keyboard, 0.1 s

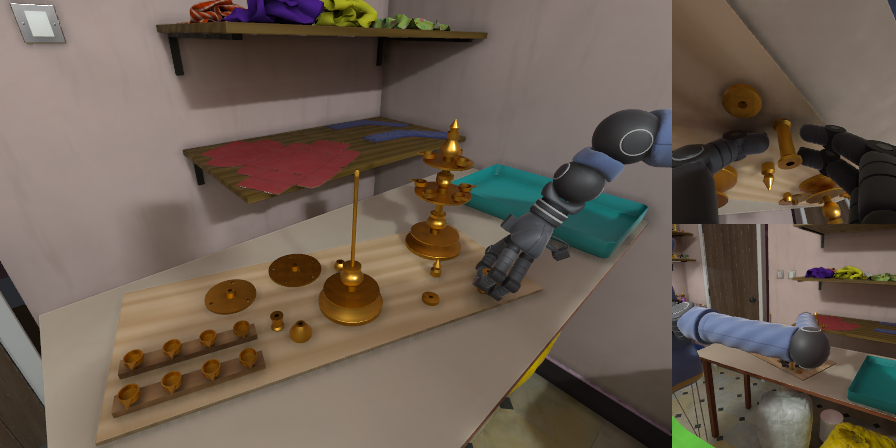R 315 452 555, -48 87 -3, -30 -20 -93, 33, tips 0 -29 158, 15 27 160, -15 27 160. Camera 478, 1 49 87, 100 -2 0

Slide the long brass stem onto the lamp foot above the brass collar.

> x11 thumb 0 4 0 index 0 -3 0 middle 0 -3 0
